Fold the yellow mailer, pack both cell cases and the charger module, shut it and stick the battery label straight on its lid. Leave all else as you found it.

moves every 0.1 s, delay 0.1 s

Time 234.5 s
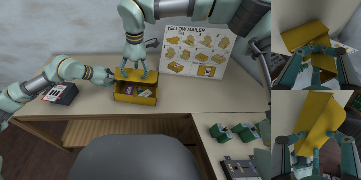C548 R500581346501600507487507401066t500459647i535520647m465521647e563513313 L475602355563565542467473590007t500516644i505505642m491496647e382580292 E500548

hold
Lt500499499i496493500m509504495
Lt500492497i490498496m516509490
Ri500500499 Lt500487494i484501491m522512485
Lt500489495i484501492
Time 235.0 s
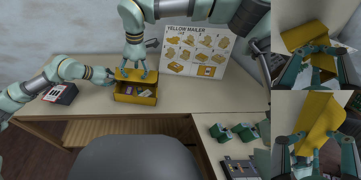C548 R500581346501600507487507401066t500459647i536520647m465521647e563513313 L475601355563565542467473590008t500518644i505505642m490495648e382580292 E500548

Lt500497499i490497497m515508491
Lt500504502i498492503m506503497
Lt500505502i499492503m506502497
Li499492502
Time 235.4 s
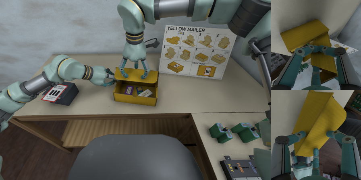C548 R500581346501600507487507401066t500459647i536521646m465521647e563513313 L475601355563565542467473590007t500517644i505505642m491496648e382580292 E500548

Lt500499500i497493501m509504495
Ri500500501 Lt500492497i490497496m516509490
Lt500487494i484501492m522512485
hold
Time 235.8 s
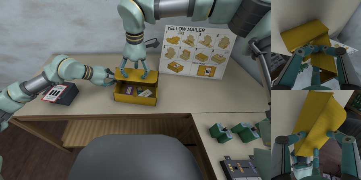C548 R500581346501600507487507401066t500459647i536521646m465521647e563514313 L475601355563565542467473590008t500518645i505505642m491495648e382580292 E500548

Lt500496498i490497497m515508491
Lt500503501i498492502m507503496
Lt500504501
Lm507503496
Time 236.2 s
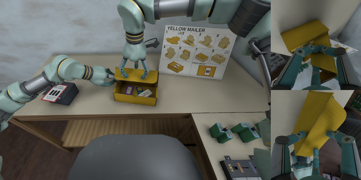C548 R500581346501600507487507401066t500459647i536520647m465521647e563513313 L475601355563565542467473590007t500517645i505505642m491495648e382580292 E500548

Lt500499500i496493501m509505495
Lt500493497i489498496m516509490
Lt500487495i484501492m522513485
Lt500489495
Lt500496498i490497496m515508490
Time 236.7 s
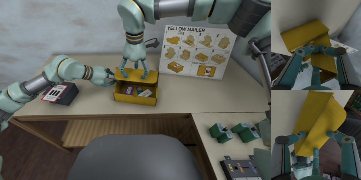C548 R500581346501600507487507401066t500459647i536521647m465521647e563513313 L475602355563565542467473590007t500517644i505505642m491495648e382580292 E500548

Lt500504501i498492502m507503496
Li498491502m506503497
hold
Ri499500500 Lt500499500i496493501m509505495
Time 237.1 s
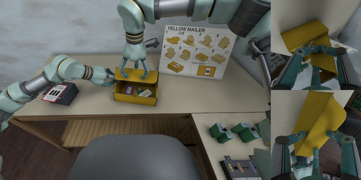C548 R500581346501600507487507401066t500459647i536521647m465521647e563513313 L475601355563565542467473590008t500519645i505505642m491495648e382580292 E500548

Lt500493497i489497496m516509490
Lt500488494i484501491m522513484
Lt500489495m522512485
Ri499500499 Lt500494497i488498495m518510488
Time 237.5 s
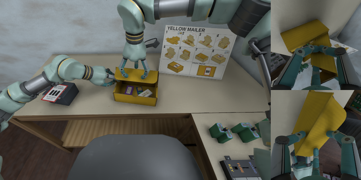C548 R500581346501600507487507401066t500459647i536521647m465521647e563513313 L475602355563565542467473590006t500516644i505506642m491496647e382580292 E500548

Lt500501501i495493501m509504495
Lt500504502i498491503m506503497
Lt500503501
hold
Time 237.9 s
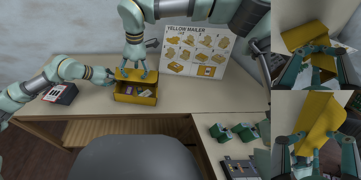C548 R500581346501600507487507401066t500459647i535521646m465521647e563513313 L475601355563565542467473590008t500519645i505505643m491495648e382580292 E500548

Ri501500501 Lt500496498i493495499m512507493
Lt500490496i487499494m519511488
Lt500488494i484501491m522512484
Lt500492496i486499493m519511486
Lt500500499i494494499m511506493
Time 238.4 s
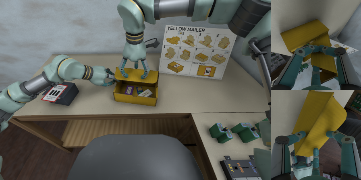C548 R500581346501600507487507401066t500459647i535521647m465521647e563513313 L475602355563565542467473590006t500516644i505506642m491496648e382580292 E500548

Lt500504501i499491502m506503496
hold
Lt500502501
Lt500499500i497492502m507504496
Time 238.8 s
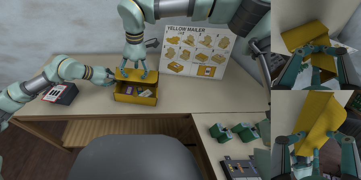C548 R500581346501600507487507401066t500459647i535521647m465521647e563513313 L475601355563565542467473590009t500519645i505505642m491495648e382580292 E500548

Lt500493497i490496497m514508491
Lt500488495i484500493m521512486
Lt500488495i484501492m522512485
Lt500495498i489497496m516509490
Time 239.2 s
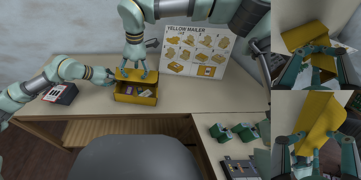C548 R500581346501600507487507401066t500459647i535521647m465521647e563513313 L475602355563565542467473590006t500516644i505505642m491495647e382580292 E500548

Lt500503501i497492502m507504496
Lt500504501i499491502m506503497
hold
Lt500499500i497492501m508505495
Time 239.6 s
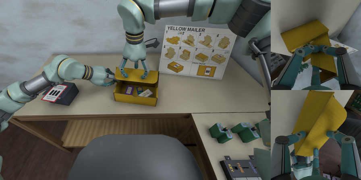C548 R500581346501600507487507401066t500459647i536521647m465521647e563513313 L475601355563565542467473590009t500519645i505505642m491495648e382580292 E500548

Lt500493498i490497497m515509491
Lt500488495i484501492m521513485
Lt500489495
Lt500495498i489497496m516509490
Lt500503501i497492502m507503496
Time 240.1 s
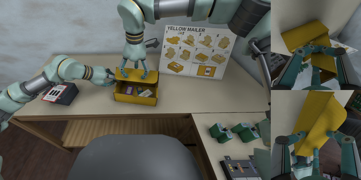C548 R500581346501600507487507401066t500459647i536521647m465521647e563513313 L475602355563565542467473590006t500516644i505506642m492496647e382580292 E500548

Lt500504501i498491503m506503497
hold
Lt500500499i497492501m508505495
Lt500493497i490497496m515509490
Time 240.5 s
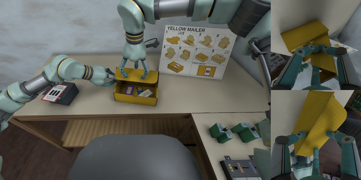C548 R500581346501600507487507401066t500459647i536521647m465521647e563513313 L475601355563565542467473590009t500520645i505505643m491495648e382580292 E500548

Lt500487494i484500491m522513484
Ri501499500 Lt500488495
Lt500495498i489497496m516509490
Lt500503501i497492502m507504496
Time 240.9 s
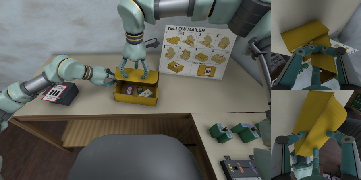C548 R500581346501600507487507401066t500459647i536521647m465521647e563513313 L475602355563565542467473590006t500516644i505506642m492496647e382580292 E500548

Lt500504502i499491503m506503497
Lt500503501i501495502
Li504493503m503502497
R502499499i500500499 Lt500501500i510490503m497499498
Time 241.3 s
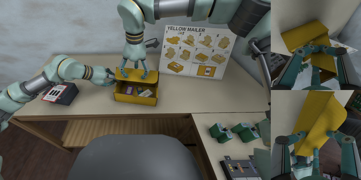C548 R500581346501600507487507401066t500459647i536520647m465521647e563513313 L475601355563565542467473590009t500519645i505506643m491495648e382580292 E500548

L500498496t500501501i514488504m492496499
L499497491i513488503m491495499
R502499499500501500500 L496495482i509489503
Ri499500501 L491493474500501501500i502492501m494496500
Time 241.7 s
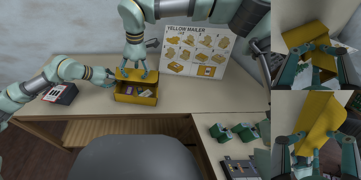C548 R500581346501600507487507401066t500459647i536520646m465521647e564513313 L475602354563565542467473591019t500521646i517496646m487492646e381580291 E500548

R502500499m499499500 L476491476498504506500t500499500i498497500m495497500
L460491488496508512500m496498501
R502500499 L458493516492513520500i498501500m500500501
L469495542488517525500m502501500
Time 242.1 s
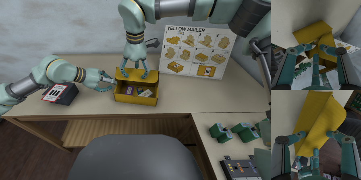C548 R500581346501600507486507401066t500459647i535520646m464521647e564513314 L468600348561569539472473592026t500520646i518489647m481489646e376576287 E500548

L489496557486517525500m502502500
R503500500500501501500 L505497561487515523500
R503499499i501500500 L513498557488513521500
L515498549491511518500
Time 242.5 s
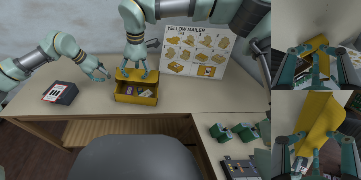C548 R501581346501600506486507401066t500459647i535521647m464521646e564514313 L460600363545588518496482598024t500520646i517490647m482490647e387563302 E500548

L514498541493509515500
L513499535494507513500
L512500533495506512500
Ri501500500 L521500528495506511500
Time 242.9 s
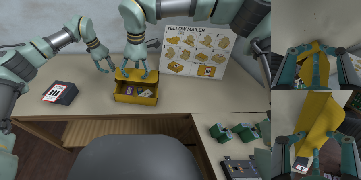C548 R501581346501600507485507401066t500459647i535520646m464521646e564513313 L464600378529596504510493599024t500520646i517490647m482490647e409552316 E500548

L539502520496505509500
R502499499 L556504509498503507500
R502499498500501500500 L566506498
R502499498 L568507491
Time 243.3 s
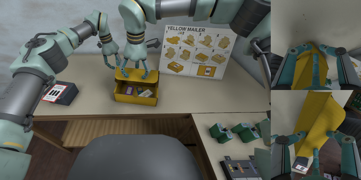C548 R501581346501600506485507401066t500459647i535520646m464521646e564513313 L475601386519598496516500599024t500520646i517490647m482490647e435547322 E500548

L567509487
R501499499 L561511487500500500500
Rm501500500 L551515487
R501503498 L538518487
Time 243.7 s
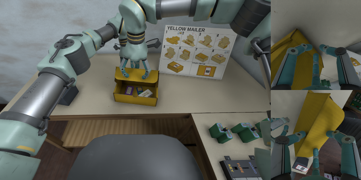C548 R501581345501600506484506401066t500459647i536520646m464520646e564513313 L497604383517598497517500599024t500520646i517490647m482490647e452548323 E500548

R500510494 L524518485
R499517492502501500500i500501500 L513514486
R498520491504500499500 L505508489
R498520492507500499500
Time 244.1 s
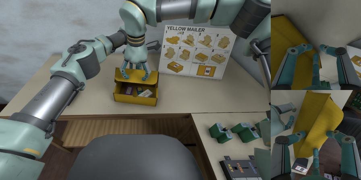C548 R501583345501600507484507402067t500459647i536520646m464521646e564515314 L507610379517599496517501599024t500520646i517490647m482490647e457552322 E500548

R499520494510500498500e498504502
R500520495511500498500e497503502
R500520497512500498500i500499501
R500519497511500498500m500497501
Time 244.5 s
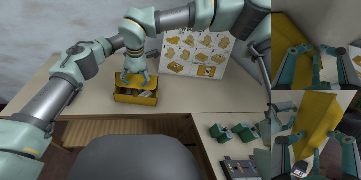C548 R501590343503599517484517403067t500458647i536522646m465522646e565516314 L508611378517598497517501599024t500520646i517490647m482490647e456553323 E500548

R500518497510500498500
R500517497510500498500t500502500
R499516497509501499500i500499499m500497500
R499516496510501498500t500502499
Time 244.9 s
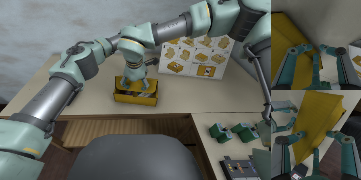C548 R501596343505596529485529406067t500459647i536521647m465521647e563517315 L508612378517598497517501599024t500520646i517490647m482490647e456553323 E500548

R499515495510500498500
R499515494511500498500
R499515493510500498500t500501500
R499513494508500499500m500497499
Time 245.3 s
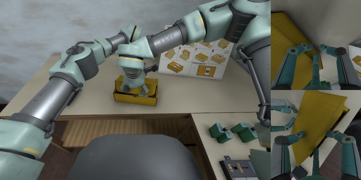C548 R500600342506592538485538409066t500459646i536521646m465521647e560517315 L508612378517598497517501599024t500520646i517490647m482490647e456553323 E500548

R499511495505500499500m500496499
R499508496
hold
Ri497498500m503497499
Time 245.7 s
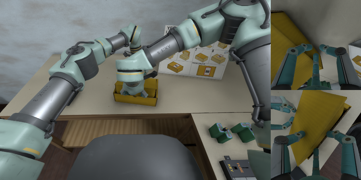C548 R500604340508588546486547413067t500458646i536521646m465521646e557519316 L508612378517598497517501599024t500520646i517490647m482490647e456553323 E500548

Rt500506500i493496499m507495499
hold
Rt500506499i494496499
Rt500504499i498497499m503497499
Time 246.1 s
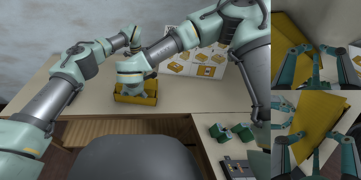C548 R500605340508588546486547413062t500459647i532520646m468520646e556519316 L508612378517598497517501599024t500520646i517490647m482490647e456553323 E500548

Rt500502500i500499500m501498500
Rt500501500i502500500m499499500
L499500499
Rt500501499i503500500m498500500
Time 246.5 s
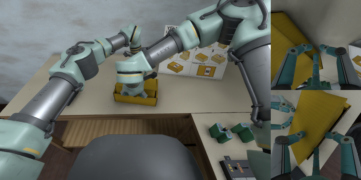C548 R500605340508588546486547413060t500459647i531519646m469520646e556519316 L508612378517598497517501599024t500520646i517490647m482490647e456553323 E500548

hold
Rt500501500i503500501m497500501 L500499498
Rt500500501
hold
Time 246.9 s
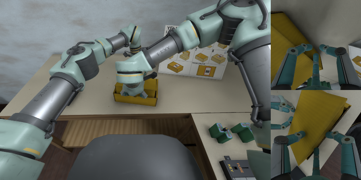C548 R500605340508588546486547413063t500459646i533520646m468521646e557519316 L508612378517598497517501599024t500520646i517490647m482490647e456553323 E500548

Rm498499500
Rt500501500 Lt500502500i502499500m499499500
R500502496498500501500 Lt500510500i509495500m491495500
R500504491495499501500i501499500 L499498498t500516500i514492500m487492500
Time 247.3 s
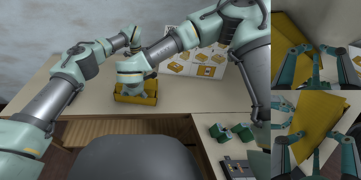C548 R500605340508588546486547413066t500458647i534521647m466521647e557519316 L508612378517598497517501599025t500521646i518490647m482490647e456553323 E500548

R500507487491499502500 L489484501i515491500m488493500
R499508486488499502500t500502500m499500500 L475463504i513491500
R499509487487500502500t500504499i501501500 L458450507501500498500
R498509488487500502500 L446449509502500496500i501499500
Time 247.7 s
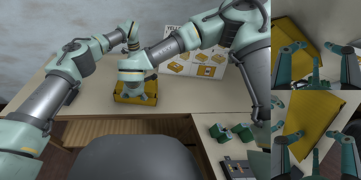C548 R500607336505593537486538409067t500455647i535520646m465520646e559521317 L503605380517598497517501599056t500536646i533481647m470483647e454550323 E500548

R498509489489500501500t500506499 L435462509503499493500i498502500
R498508491491500501500 L428477510504499490500i497502500
R499507494494500501500t500505500 L422490508505498488500
R500505497 L420497505506498486500e423520484
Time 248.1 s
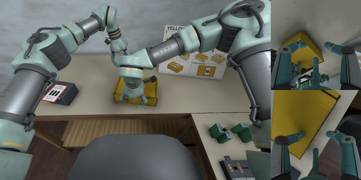C548 R499610333504596526485526405066t500458646i536520646m465520647e561525318 L482594384525597500516495599057t500536646i532482647m469482647e436543322 E500548

R501493498498500500500e500494498 L419499499507497485500e422523479
R502476499499499500500e503484494 L420499493507497485500i499500500
R511465506500485498500t500501500 L421499487506497485500
R524463514501466496500t500498500 L423499481506496485500
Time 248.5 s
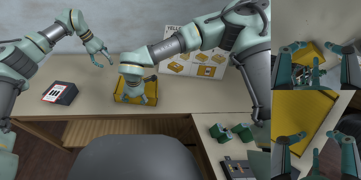C548 R500607332504597524486524404064t500462647i536521646m465520647e562524317 L456593384541591508511486598056t500536646i532482647m469482647e409550315 E500548

R536468521501450494500t500497500 L426500475506496486500
R543475525501442493500e551483481 L431501471506496486500
R544479526501441493500e548487481 L436501468505496487500
R541482525502442493500e543492482 L441502465504496487500
